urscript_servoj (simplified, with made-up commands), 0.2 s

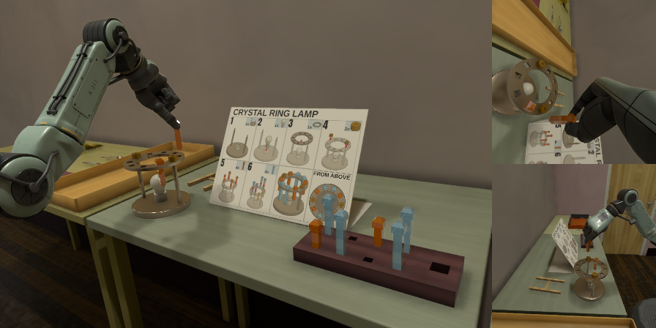R joints -28 35 101 0 -89 -46, 695 308 246, 47 -24 -85, 45 89 -1, 6, tips 20 38 148, 21 72 150, 9 54 76, -14 51 68. Torso joints 630. Base. Camera 297 -530 397, 56 77 -29, 79 -61 -9
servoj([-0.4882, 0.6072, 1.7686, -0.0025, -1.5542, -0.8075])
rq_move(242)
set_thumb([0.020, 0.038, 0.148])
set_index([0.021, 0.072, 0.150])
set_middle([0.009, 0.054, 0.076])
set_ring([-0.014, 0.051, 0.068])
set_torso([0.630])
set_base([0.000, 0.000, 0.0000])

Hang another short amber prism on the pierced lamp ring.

servoj([-0.5530, 0.6431, 1.7055, 0.0257, -1.5242, -0.8240])
rq_move(255)
set_thumb([0.020, 0.048, 0.146])
set_index([0.022, 0.062, 0.147])
set_middle([0.009, 0.055, 0.075])
set_base([0.000, 0.000, 0.0004])
